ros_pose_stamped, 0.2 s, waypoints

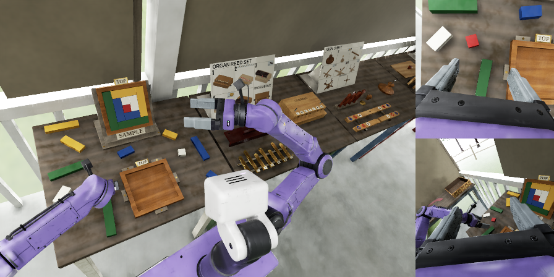R 413 -153 470, 63 73 -26, 69 -68 -24, 94. L 474 126 123, 44 -11 -89, -23 -97 1, 94. Base. Camera 51 189 1003, 39 -49 -78, -56 -80 22
right_pose: {position: {x: 0.4135, y: -0.1529, z: 0.4700}, orientation: {x: -0.758, y: -0.235, z: -0.516, w: 0.321}}
right_gripper: {position: 0.0940}
left_pose: {position: {x: 0.4742, y: 0.1256, z: 0.1228}, orientation: {x: 0.967, y: -0.109, z: 0.229, w: 0.033}}
left_gripper: {position: 0.0940}
base: {forward: 0.0000, left: 0.0000, turn_left: 0.000}

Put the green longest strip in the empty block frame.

right_pose: {position: {x: 0.4138, y: -0.1531, z: 0.4698}, orientation: {x: -0.758, y: -0.235, z: -0.516, w: 0.321}}
left_pose: {position: {x: 0.4441, y: 0.1216, z: 0.1093}, orientation: {x: 0.979, y: -0.124, z: 0.160, w: 0.021}}
